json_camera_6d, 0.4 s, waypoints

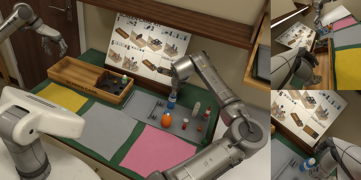R 191 1 1061, -8 75 65, 39 -58 72, 55, tips 13 15 134, 25 87 136, 7 86 135, -11 44 72. L -400 -182 1095, -8 76 65, -99 2 -15, 35, tips 14 -25 134, 25 -76 135, 7 -76 135, -11 -43 71. Base. Camera 800, 9 -75 -65
{"right": {"position": [0.191, 0.001, 1.061], "rotation": [-0.917, -0.312, 0.249, 0.392, -0.579, 0.715], "gripper": 0.055, "thumb": [0.013, 0.015, 0.134], "index": [0.025, 0.087, 0.136], "middle": [0.007, 0.086, 0.135], "ring": [-0.011, 0.044, 0.072]}, "left": {"position": [-0.400, -0.182, 1.095], "rotation": [0.125, 0.651, -0.748, -0.989, 0.018, -0.149], "gripper": 0.035, "thumb": [0.014, -0.025, 0.134], "index": [0.025, -0.076, 0.135], "middle": [0.007, -0.076, 0.135], "ring": [-0.011, -0.043, 0.071]}, "base": [0.000, 0.000, 0.000]}

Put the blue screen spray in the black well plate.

{"right": {"position": [0.188, 0.029, 1.085], "rotation": [-0.917, -0.313, 0.249, 0.392, -0.578, 0.716], "gripper": 0.055, "thumb": [0.013, 0.015, 0.134], "index": [0.025, 0.087, 0.136], "middle": [0.007, 0.086, 0.135], "ring": [-0.011, 0.044, 0.072]}, "left": {"position": [-0.400, -0.182, 1.095], "rotation": [0.125, 0.651, -0.748, -0.989, 0.018, -0.150], "gripper": 0.035, "thumb": [0.014, -0.025, 0.134], "index": [0.026, -0.076, 0.136], "middle": [0.007, -0.076, 0.135], "ring": [-0.011, -0.043, 0.071]}, "base": [0.000, 0.000, 0.000]}
